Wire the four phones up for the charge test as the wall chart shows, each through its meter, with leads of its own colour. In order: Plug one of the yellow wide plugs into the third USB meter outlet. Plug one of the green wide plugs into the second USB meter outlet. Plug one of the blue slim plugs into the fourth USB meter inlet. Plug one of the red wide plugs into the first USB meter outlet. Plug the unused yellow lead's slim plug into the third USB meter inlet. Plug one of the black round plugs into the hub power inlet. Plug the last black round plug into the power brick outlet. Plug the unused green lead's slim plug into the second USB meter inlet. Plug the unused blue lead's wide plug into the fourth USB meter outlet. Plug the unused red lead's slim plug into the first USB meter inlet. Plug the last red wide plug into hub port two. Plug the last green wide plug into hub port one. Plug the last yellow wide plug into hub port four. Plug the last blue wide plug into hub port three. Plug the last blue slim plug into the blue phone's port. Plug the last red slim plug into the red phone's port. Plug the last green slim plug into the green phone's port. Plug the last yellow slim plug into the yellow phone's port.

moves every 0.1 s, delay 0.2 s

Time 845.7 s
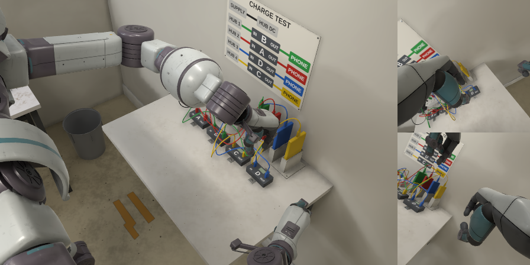C546 R572731382536582545551442564010t524537633i526580636m508554593e493655249 L546700428499600501420500440018t521469653i522415655m508445593e452662500

R476483507494498504500t500494500i499506500 L478502519t500505500i499495499
R469477509492497505500t500491500i498509499 L471502526500502498500t500509500i499492500
R467478509491497505500t500490500i498510499 L470501527500503498500t500510500i499490500e471501529
R467479509492497506500t498489506i498510505 L471502526501503498500t500511500i499489500e470500529
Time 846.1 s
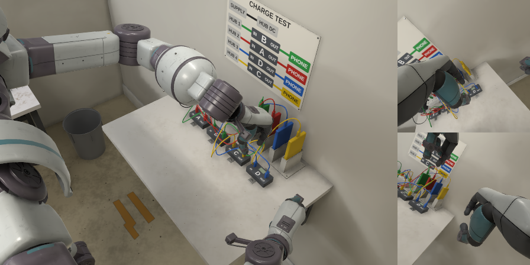C546 R566727384533585541552447567016t524533633i526584636m508554593e494650248 L541701433501600501419501441023t521472653i522412654m508445593e448663504

R466477508492497507500t496489512i497510511 L471503526501503499500t500510500i499490500e467500529
R462476509490497507500t497490515i497510515 L467505529501503499500e462502531
R459473511490497507500t500494512i499503511 L463503534501503498500i500497500e455500534
R461475511490497507500i500502506 L458503537501503498500e449499535
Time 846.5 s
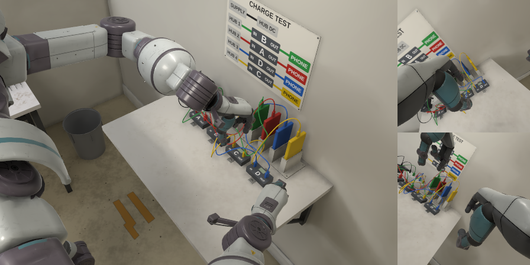C546 R550717387523592530553462575040t520517645i522600647m508554593e493641247 L527702445504600503416505445044t521486653i521398655m508445593e431664520

R469480508492497506500t501498502i500501502 L457503539501504498500t500501500e444498534
R483489504 L457503538501504498500e440496532
R495498501t500500499 L458504537501504498500e436495529
Rt500499500 L458503537501504498500e434493526
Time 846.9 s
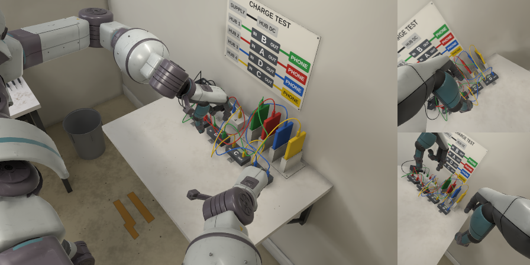C546 R537709391516596521553474581045t522513652i521603653m508554593e494639247 L510703461508600504414509450046t521487653i521397654m508445593e408663534

L458504538501504498500e431491523
L457505538501504498500e428489519
L457503538501503497500e425486514
L457504538501503498500e423484510
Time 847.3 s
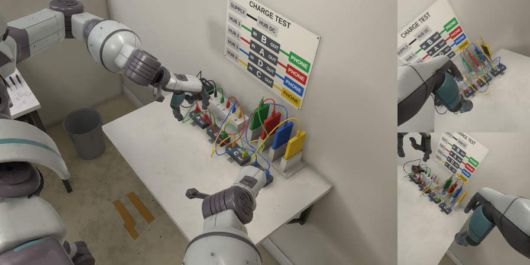C546 R537710390515597521553474581046t522512652i521603653m508554593e494639247 L495705474512599505412513455046t521487653i521397654m508445593e388661541

L457504537501504498500e422482505
L458504537501504498500e421478501
L458503538501504497500
L458503539501504497500
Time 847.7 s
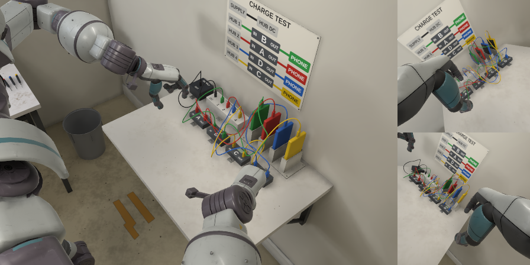C546 R537709391515597521553474581046t522512652i521603653m508554593e494639247 L475706492516598507410518460046t521487653i521397654m508445593e348652546

L457504538500504498500
L457504538500504498500
L457504538501504497500
L458504538501503497500
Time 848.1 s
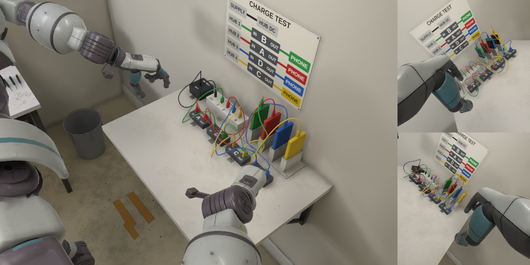C546 R537709391515596521553474581046t522512652i521603653m508554593e494639247 L458707507520598507408521466046t521487653i521397654m508445593e318641540

L460503536501503497500
L465503531500503498500
L474503524500503499500
L486502513
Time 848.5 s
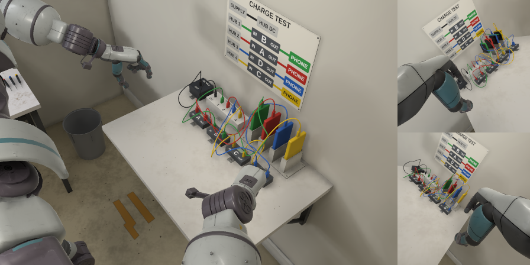C546 R537709390515596521553474581046t522512652i521603653m508554593e494639247 L443708520524597508408526470046t521487653i521397654m508445593e300631532

L496501505500500500500
L501500500
hold
hold
